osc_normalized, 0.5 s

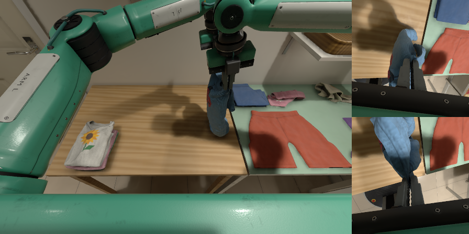R 483 -165 361, 2 -24 -97, 0 -97 24, 4. L 630 -161 346, -3 -24 -97, -3 -97 24, 4. Base. Head 0 53. Camera 131 -1 661, 60 0 -80, 0 -100 0

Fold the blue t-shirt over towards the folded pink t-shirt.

[-0.003, 0.304, -0.240, 0.000, 0.000, 0.000, 1.00, -0.008, 0.308, -0.246, -0.013, -0.001, 0.003, 0.96, 0.000, 0.000, 0.000, 0.000, 0.000]
